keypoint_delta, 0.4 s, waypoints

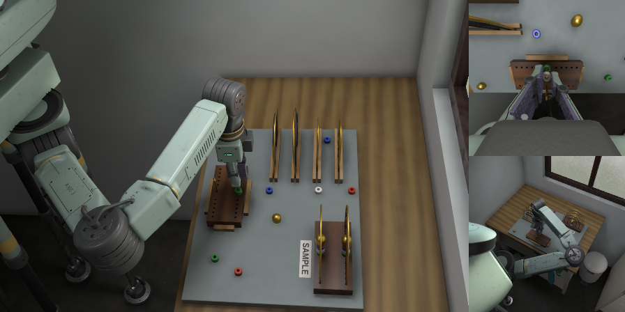R -98 1025 875, 0 100 0, -11 0 -99, 14. Base. Camera 1126, -7 74 67, 100 10 0

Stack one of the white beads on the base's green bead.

R500508500499499496501499505
